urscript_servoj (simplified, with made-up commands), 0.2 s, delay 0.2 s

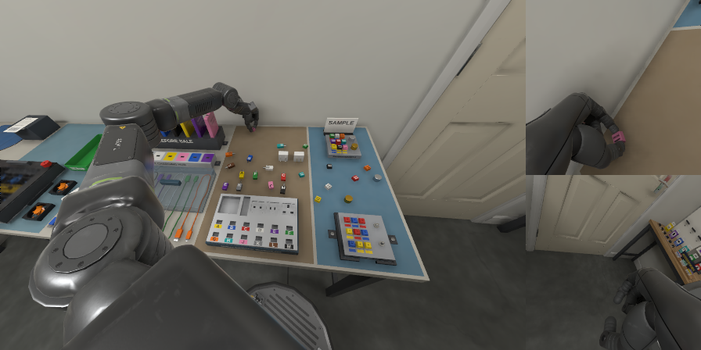R joints 102 107 -88 128 71 -66 37, 360 -457 123, 0 0 -100, 98 -20 0, 10, tips 18 29 107, 18 65 108, 7 43 74, -10 40 66, -21 39 59. L joints 89 66 -94 67 87 -42 7, 597 516 16, 0 0 -100, -100 -5 0, 3, tips 15 -34 124, 16 -61 125, 7 -44 67, -10 -41 60, -21 -40 54. Torso joints 217. Base. Head 37 46. Camera 112 49 498, 47 42 -78, 60 -80 -7
right: servoj([1.7775, 1.8659, -1.5436, 2.2427, 1.2456, -1.1432, 0.6442])
right: rq_move(227)
right: set_thumb([0.018, 0.029, 0.107])
right: set_index([0.018, 0.065, 0.108])
right: set_middle([0.007, 0.043, 0.074])
right: set_ring([-0.010, 0.040, 0.066])
right: set_little([-0.021, 0.039, 0.059])
left: servoj([1.5561, 1.1453, -1.6411, 1.1729, 1.5231, -0.7355, 0.1182])
left: rq_move(246)
left: set_thumb([0.015, -0.034, 0.124])
left: set_index([0.016, -0.061, 0.125])
left: set_middle([0.007, -0.044, 0.067])
left: set_ring([-0.010, -0.041, 0.060])
left: set_little([-0.021, -0.040, 0.054])
set_torso([0.217])
set_base([0.000, 0.000, 0.0000])
set_head([0.6503, 0.7987])

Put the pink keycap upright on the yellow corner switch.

right: set_index([0.017, 0.064, 0.108])
right: set_middle([0.007, 0.044, 0.074])
right: set_ring([-0.010, 0.041, 0.066])
left: servoj([1.6157, 1.1944, -1.6417, 1.3356, 1.4018, -0.8075, 0.2932])
left: rq_move(255)
left: set_thumb([0.015, -0.039, 0.123])
left: set_index([0.016, -0.057, 0.124])
left: set_ring([-0.010, -0.041, 0.059])
set_base([0.000, 0.000, -0.0001])
